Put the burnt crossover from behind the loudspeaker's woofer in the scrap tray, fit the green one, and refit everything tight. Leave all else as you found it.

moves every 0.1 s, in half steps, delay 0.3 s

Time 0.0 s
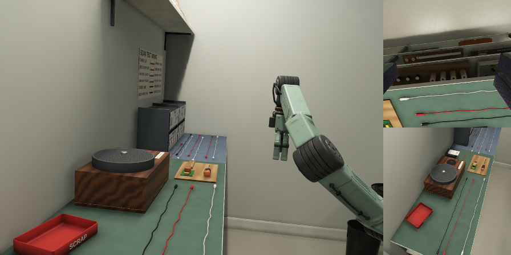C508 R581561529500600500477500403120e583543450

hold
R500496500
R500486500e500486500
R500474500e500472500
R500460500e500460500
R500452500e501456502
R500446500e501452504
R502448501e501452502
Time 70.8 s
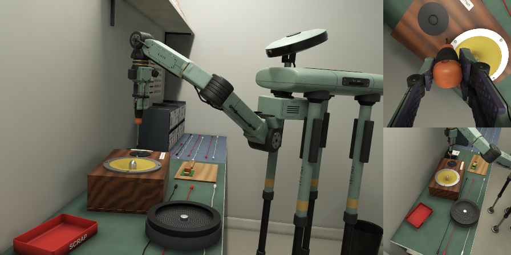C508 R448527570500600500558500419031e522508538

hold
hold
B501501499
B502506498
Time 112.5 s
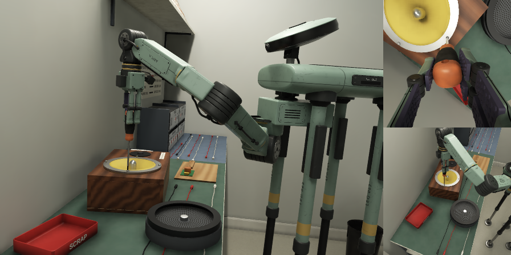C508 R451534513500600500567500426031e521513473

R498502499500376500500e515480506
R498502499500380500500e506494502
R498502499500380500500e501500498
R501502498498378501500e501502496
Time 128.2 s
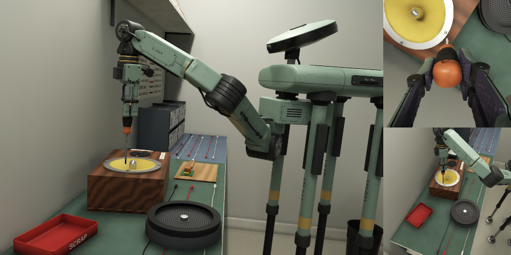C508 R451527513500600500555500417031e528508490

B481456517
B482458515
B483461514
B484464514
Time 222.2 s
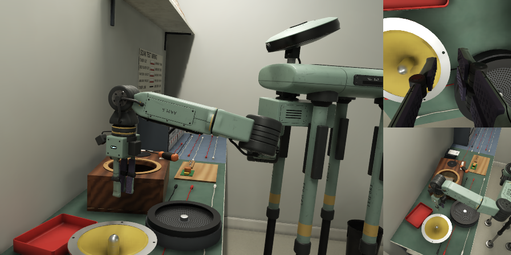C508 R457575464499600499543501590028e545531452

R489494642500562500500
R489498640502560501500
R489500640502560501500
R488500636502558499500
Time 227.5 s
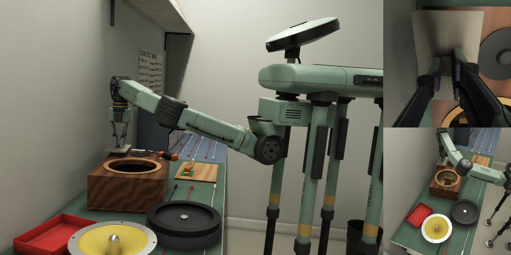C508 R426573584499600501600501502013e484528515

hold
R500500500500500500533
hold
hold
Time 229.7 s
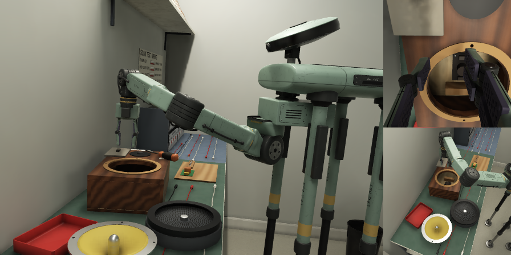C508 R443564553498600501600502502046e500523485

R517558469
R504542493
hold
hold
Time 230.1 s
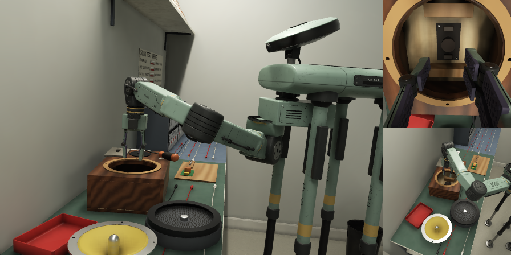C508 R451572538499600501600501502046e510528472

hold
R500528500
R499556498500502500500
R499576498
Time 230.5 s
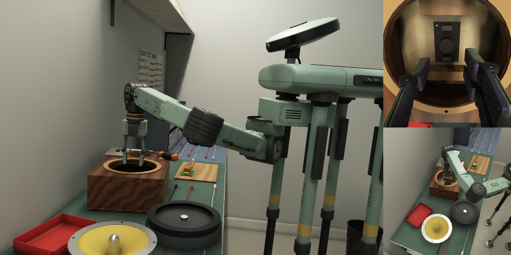C508 R451575538499600501600501502046e510531471

R498578499
R500572500
R500566500
R500550500
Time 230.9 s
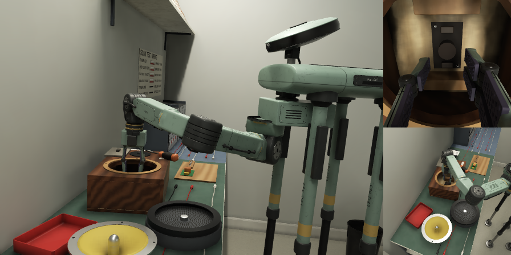C508 R451587538500600501600500501046e510535470

R500536500
R502518501
hold
R500500500
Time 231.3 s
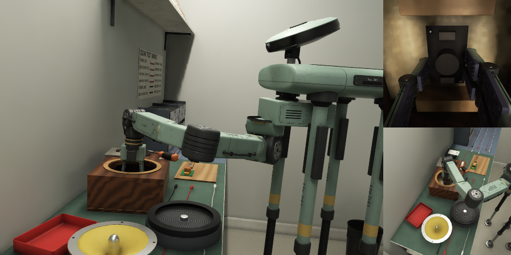C508 R450600538499600501600501501046e509542469

R500500500500500500476
hold
R500500500
hold
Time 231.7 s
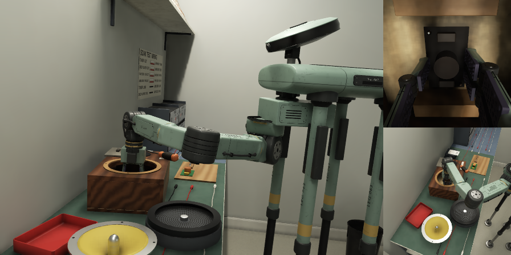C508 R451601538499600501600501501044e509543468

hold
hold
hold
hold
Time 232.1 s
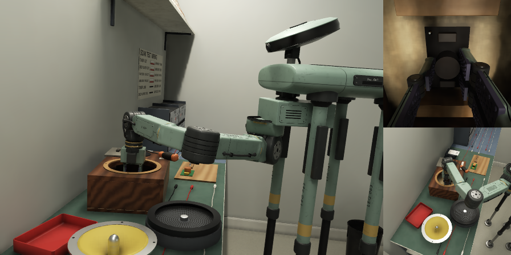C508 R450601538499600501600501501031e509543468

hold
hold
R502486501
R502472501
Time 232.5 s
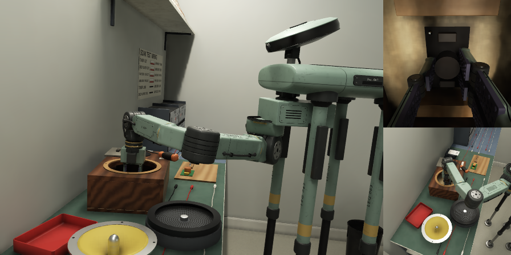C508 R450601538499600501600501501030e509543468

R502452501
R502432499
R500422500
R498406499
R500392500
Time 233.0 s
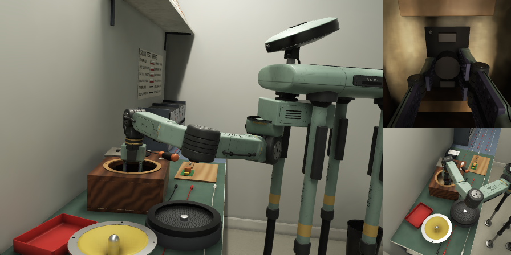C508 R451594538499600501600501501030e510539469

R500394500
R500410500
R500434500
R500462500
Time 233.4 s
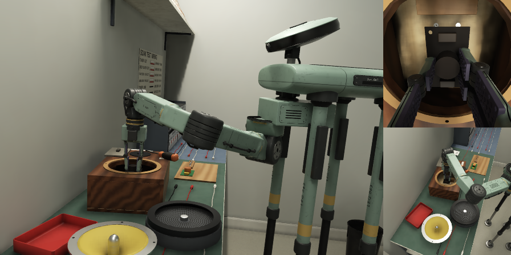C508 R451578538499600501600501501030e510532471

hold
hold
R500500500
R497500495
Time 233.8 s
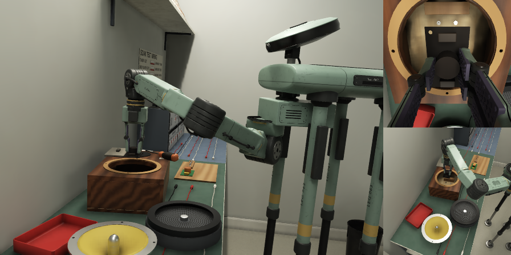C508 R451563538499600501600501501030e511525473

R489504466500504500500
R477508432500508500500
R465514399500510500500
R459516383500512500500e531508471
R454518372500514500500e532498475
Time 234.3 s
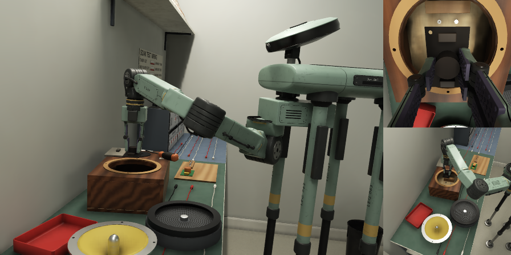C508 R449564533499600500600501499030e513526471

R456516372499516502500
R456516372498516501500
R454518370498514501500
R453518373498514499500
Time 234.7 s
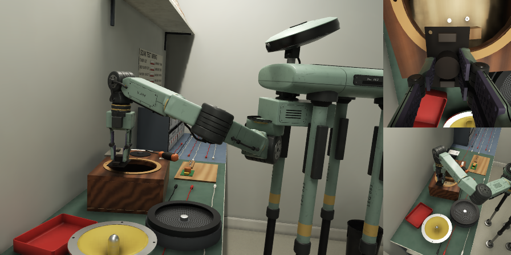C508 R442567513500600501600500492030e517528467

R453520373498514501500
R455520376499516502500
R455524374499514502500
R457536383498514501500
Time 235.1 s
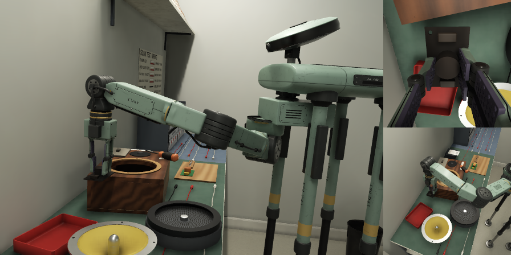C508 R432571483501600501598500480030e517532465

R463552401498512501500
R475562439
R488558476
R497536497
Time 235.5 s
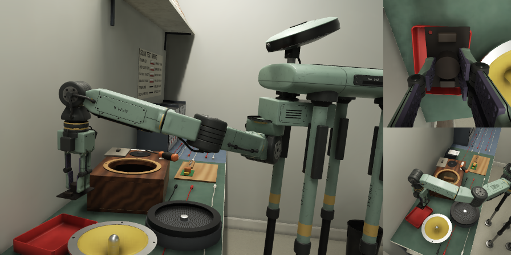C508 R424577458500600502595500470030e510537470

R499512502
hold
hold
hold
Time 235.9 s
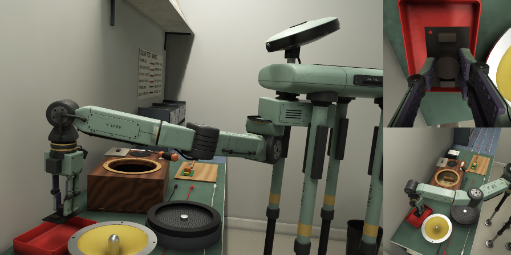C508 R422587452500600501595500469030e509541469

R499530498500502500500
R499560496500504500500
R499576496
R499564498
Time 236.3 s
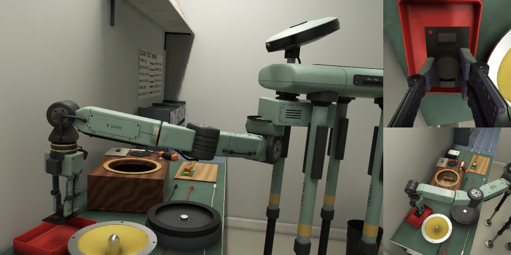C508 R421589453500600501595501468030e509541469

R501546498
R502532501
R500516500
hold
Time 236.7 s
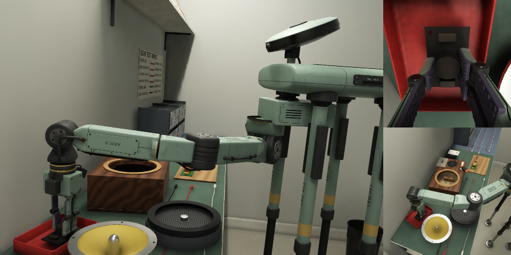C508 R421602452500600501594500467030e510548467

hold
hold
R500498500500500500515
hold
hold
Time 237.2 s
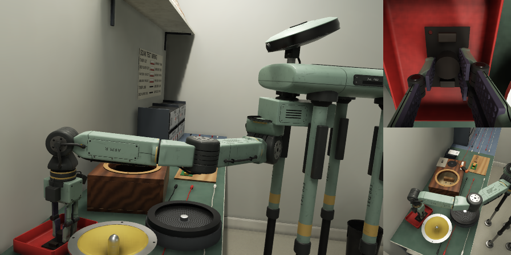C508 R421605452500600501594501467030e510549467

hold
hold
hold
hold
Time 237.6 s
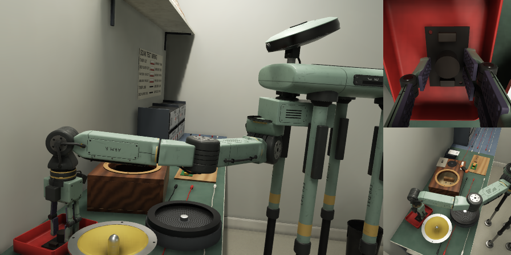C508 R421604452500600501594501467045e510549467

hold
R500474500
R503446505
R510418523
R521412545500498500500
R535420576500496500500
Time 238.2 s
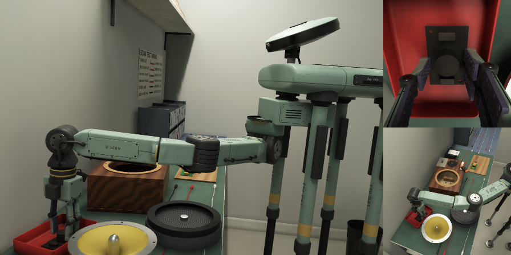C508 R421599452500600501594501467045e510547467

R549436602500496500500
R556444617501496498500
R556444621501496498500
R556452621502494499500
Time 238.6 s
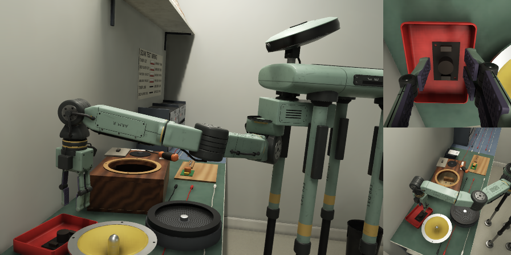C508 R428584466499600500595501469045e517538463

R558458623
R560468624502496499500
R561476628501496498500
R560484630501494498500
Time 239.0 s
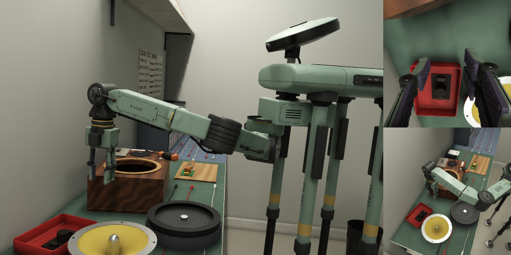C508 R439573491499600500596501472045e523532461

R559484628502494499500
R560486630502494499500
R559484628502496499500
R558486630502496499500
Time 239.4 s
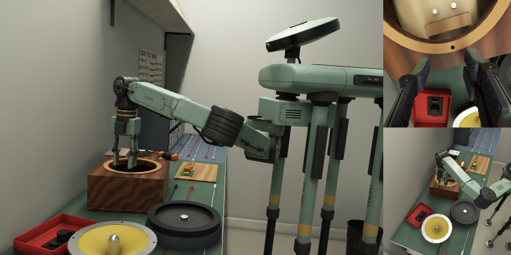C508 R451569517499600500597501475045e522527464

R560484632502496499500
R562488633502494499500
R560490632e445484560
R558494630502496499500e434500567
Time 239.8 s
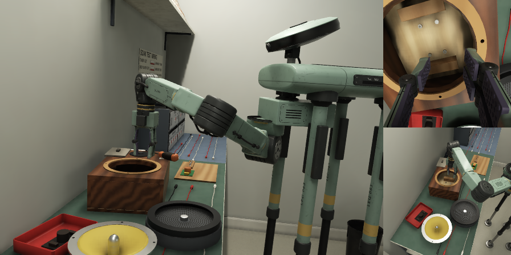C508 R462566540499600500598501478045e518523469

R560498630502494499500e434498577
R560502630e430506589
R561504628500496500500e436500599
R559516628502496501500e434516606
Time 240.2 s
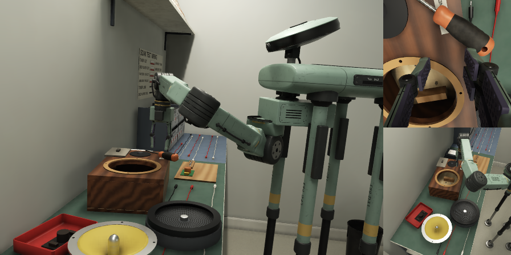C508 R474565566500600500598500482045e507518481

R556530623502494501500e442518609
R555550618e452516607
R552566614502496499500e465510607
R548578604502496499500e472516604
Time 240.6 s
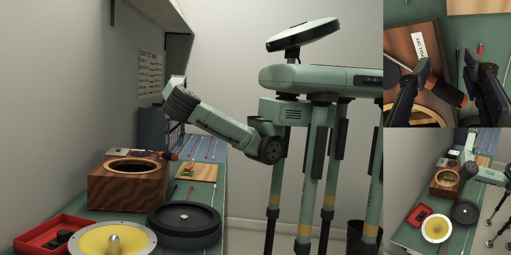C508 R487568596499600500599501486045e490520506

R542582590502496501500e477524593
R533572571
R523554552502498501500
R511530530
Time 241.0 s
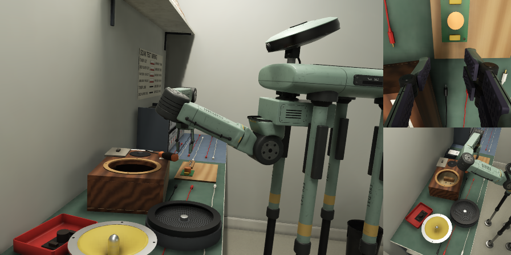C508 R497583617500600500599500488045e484523528

R503512511
hold
hold
hold
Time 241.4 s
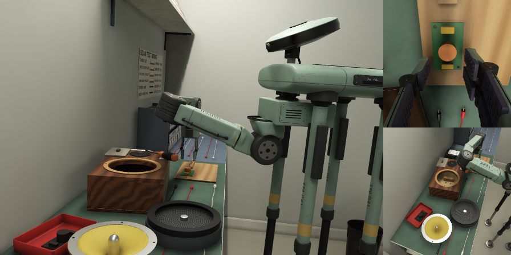C508 R500590624499600500599501489045e482525536

R500522500
R502544499
R502554499
R500550500
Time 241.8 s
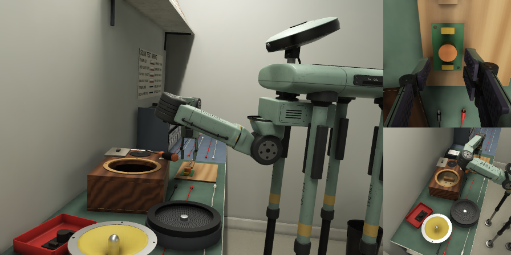C508 R500591624499600500599501489045e482526536

R500542500
R500532500
R500518500
hold
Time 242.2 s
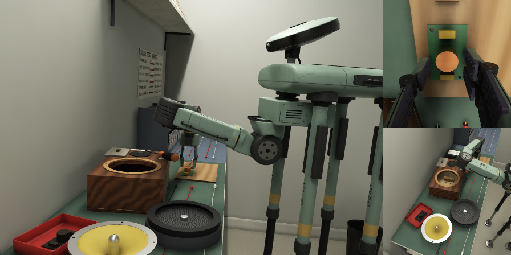C508 R501601624499600500599501489045e481530536

hold
R500500500500500500476
hold
hold
hold
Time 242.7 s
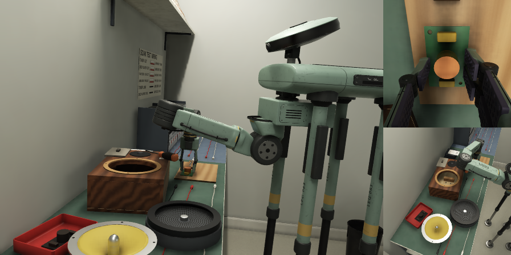C508 R501604624499600500599501489045e480532537

hold
hold
hold
hold
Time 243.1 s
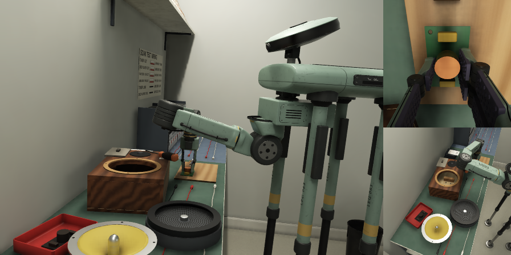C508 R501604624499600500599501489031e480532537

hold
hold
hold
hold
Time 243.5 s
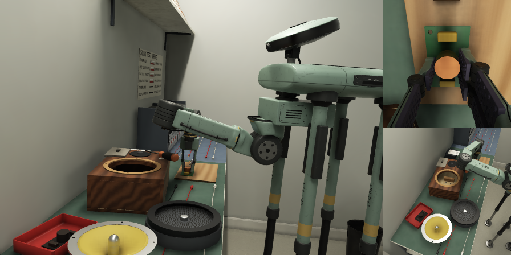C508 R501604624499600500599501489030e480532537

R500470500
R499438498
R493402488
R485382473500498500500e509472465
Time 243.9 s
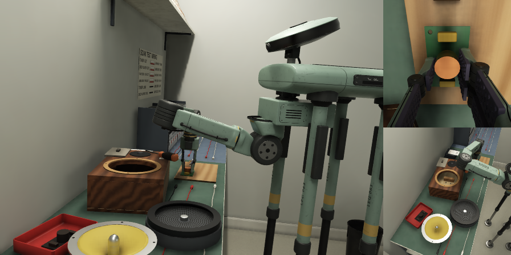C508 R501604624499600500599501489030e481531536

R475378456e507488452
R464384441500496500500e510486441
R452404419e519480422
R441424403498496499500
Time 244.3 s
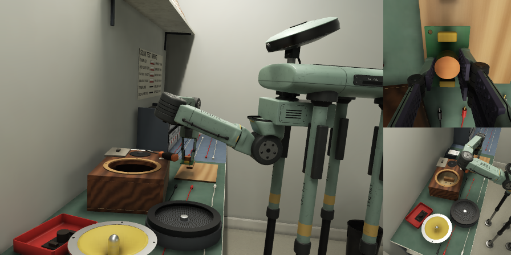C508 R499583621499600501599501490030e483525530

R436450392498496499500e530490398
R430468384498494499500e535494393
R430486382e536508396
R430494382498496499500
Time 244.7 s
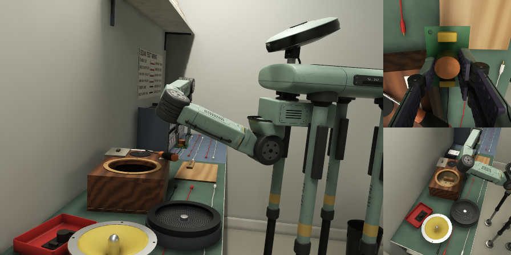C508 R490566606499600501600501492030e486522517

R429500379498494499500
R429500381e543518418
R429504379500494500500e548512424
R430506382e553496434
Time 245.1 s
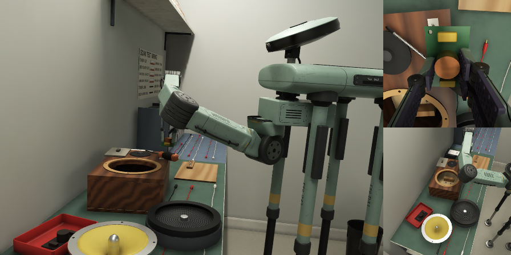C508 R475562580500600501600500495030e495525492

R432514382498494501500e553492442
R435518389e541502455
R447520411499496502500e528514466
R461516436
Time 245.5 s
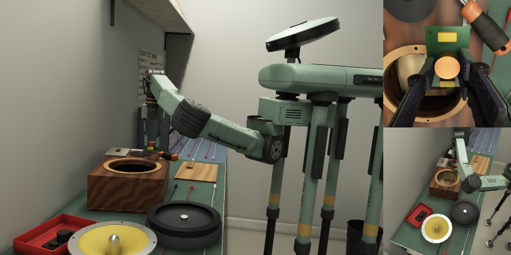C508 R461563555500600501600500499030e505526478

R480508468
hold
hold
hold
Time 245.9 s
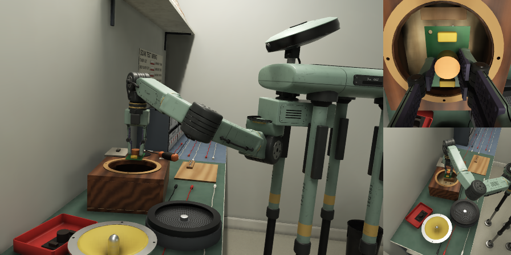C508 R451567538499600501600501501030e510529472

hold
R500532500
R500564500
R499586498
